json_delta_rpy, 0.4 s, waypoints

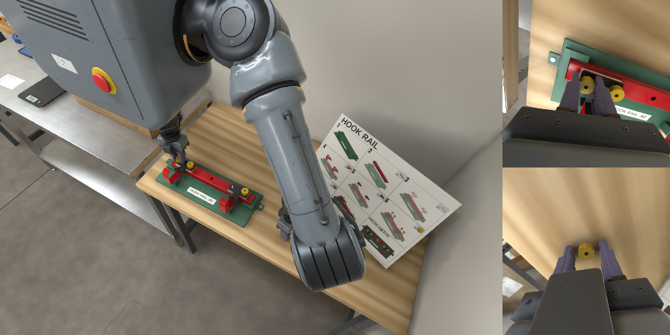R 95 -362 17, 0 0 -100, 97 -26 1, 42. L 137 127 67, 0 0 -100, 16 -99 0, 23. Base. Camera -300 -445 917, 51 30 -81, 50 -87 -1

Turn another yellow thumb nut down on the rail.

{"right": {"position": {"x": -0.4, "y": -0.1, "z": 0.0}}, "left": {"position": {"x": -1.5, "y": -0.3, "z": -0.1}, "rotation": {"roll": 0.0, "pitch": 0.0, "yaw": -48.8}, "grip": 0.00}, "base": {"forward": 0.0, "left": 0.1, "turn_left": 0.0}}
